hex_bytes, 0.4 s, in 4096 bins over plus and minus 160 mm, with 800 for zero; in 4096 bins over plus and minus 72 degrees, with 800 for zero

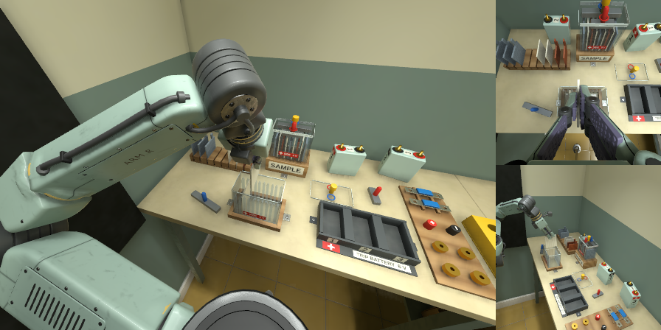R 18 279 337, 16 85 51, 95 0 -30, 3. Base. Head -2 42. Camera 496, 0 67 74, 100 0 0

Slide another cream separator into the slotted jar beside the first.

79280086580480D802FFF800800800800800
